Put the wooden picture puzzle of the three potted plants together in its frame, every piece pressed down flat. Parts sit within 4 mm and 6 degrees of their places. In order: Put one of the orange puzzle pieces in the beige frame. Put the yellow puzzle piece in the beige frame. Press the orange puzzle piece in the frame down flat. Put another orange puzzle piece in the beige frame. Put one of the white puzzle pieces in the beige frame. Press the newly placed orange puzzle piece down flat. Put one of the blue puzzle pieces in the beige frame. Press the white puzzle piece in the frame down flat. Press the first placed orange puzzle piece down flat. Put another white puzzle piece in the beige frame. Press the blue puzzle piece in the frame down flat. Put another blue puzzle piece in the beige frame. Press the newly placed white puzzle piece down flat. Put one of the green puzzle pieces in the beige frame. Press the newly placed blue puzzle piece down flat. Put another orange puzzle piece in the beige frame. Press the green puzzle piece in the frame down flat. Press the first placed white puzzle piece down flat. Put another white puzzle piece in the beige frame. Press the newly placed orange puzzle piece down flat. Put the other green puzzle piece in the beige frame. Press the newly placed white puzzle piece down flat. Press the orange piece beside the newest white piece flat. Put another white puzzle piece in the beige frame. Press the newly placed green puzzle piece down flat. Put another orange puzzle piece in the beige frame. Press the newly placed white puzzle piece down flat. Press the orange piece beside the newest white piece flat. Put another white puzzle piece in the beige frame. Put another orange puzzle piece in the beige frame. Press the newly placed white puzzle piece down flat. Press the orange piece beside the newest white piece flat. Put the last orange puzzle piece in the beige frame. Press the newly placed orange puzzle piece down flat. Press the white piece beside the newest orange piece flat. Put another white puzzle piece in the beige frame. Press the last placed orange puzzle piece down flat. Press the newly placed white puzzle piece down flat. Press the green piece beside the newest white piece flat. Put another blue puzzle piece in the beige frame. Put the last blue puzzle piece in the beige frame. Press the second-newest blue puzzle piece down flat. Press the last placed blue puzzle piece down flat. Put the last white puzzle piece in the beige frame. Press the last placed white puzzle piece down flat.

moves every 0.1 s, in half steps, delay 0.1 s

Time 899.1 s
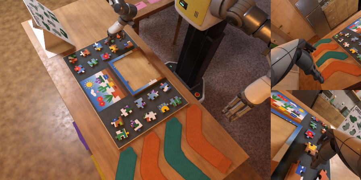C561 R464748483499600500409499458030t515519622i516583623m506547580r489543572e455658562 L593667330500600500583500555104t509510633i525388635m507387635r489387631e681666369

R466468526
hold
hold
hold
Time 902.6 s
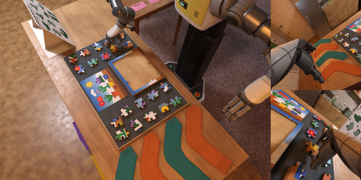C561 R463755480499600499411499455034t514516625i516586627m506547580r489543572e455662562 L593667330500600500583500555104t509510633i525388635m507387635r489387631e681666369

R496512502
R502514504
R501512502
hold
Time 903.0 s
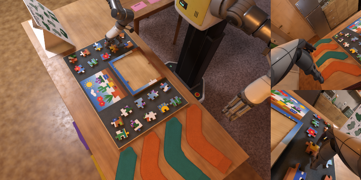C561 R462758480500600500410500456034t514516625i516586627m506547580r489543572e455663561 L593667330500600500583500555104t509510633i525388635m507387635r489387631e681666369

hold
hold
Rt501502498i500498498
Rt501506498i500495497
Rt501505498
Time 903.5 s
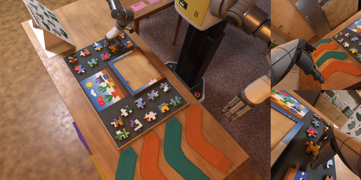C561 R462758480500600500410500456032t514518624i516584625m506547580r489543572e455664561 L593667330500600500583500555104t509510633i525388635m507387635r489387631e681666369

Rt500502499i500496499
Ri500496500
Ri501495500
Rt500502500i500500499
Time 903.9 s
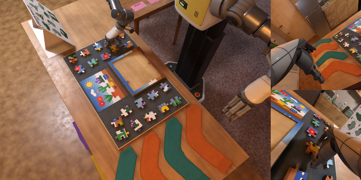C561 R462758480500600500410500456027t515520622i517579624m506547580r489543572e455664561 L593667330500600500583500555104t509510633i525388635m507387635r489387631e681666369

Rt500501500i501498499
Rt500504500i501495499m500500498r500500498
R500498504t500503500m500500497r500500497
R500494504t500505499i500494499m500500496r500500497
R501484502m500500497r500500497
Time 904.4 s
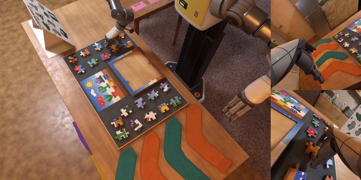C561 R462758480500600500410500456026t515520623i517578623m507547578r489544570e455664561 L593667330500600500583500555104t509510633i525388635m507387635r489387631e681666369

R501474502t501507498i501494498m500500497
R501464502t501507498i501493498r500501498
R501460502t501508498i501492498m500500498r500501498
R501472502
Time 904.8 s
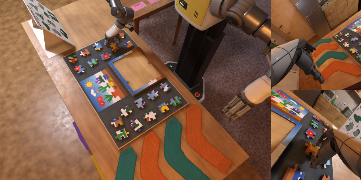C561 R462754480500600500410500456026t515521622i517578624m507547574r489544567e455661562 L593667330500600500583500555104t509510633i525388635m507387635r489387631e681666369

Rt501510498i501490497m500500497r500501498
hold
Rt501511498i502488496m500501497r500501497
R501498502t501512498
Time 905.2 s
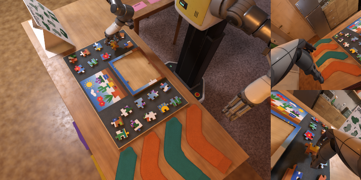C561 R462750480500600500410500456026t515521622i517578624m507547571r489545564e455658563 L593667330500600500583500555104t509510633i525388635m507387635r489387631e681666369

Rt501513498i502487496m500501498r500501498 Li499500500m500507500r500502500
Rt501513497 Li496500500m499528494r499521500
Li493500500m499553474r499555485
Li493500500m500553452r500561458
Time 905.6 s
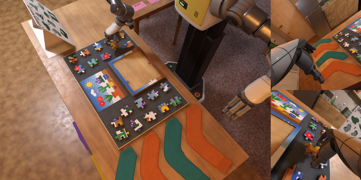C561 R462750480500600500410500456026t515521623i517578624m507549569r489546562e455658563 L593667330500600500583500555100t509510633i523387635m506400634r488394632e681666369

Lm501530459r501540444
Rt501513497m500500499r499500499 Lm501509479r502513460
Lm501502492
Lm500501494r501500495
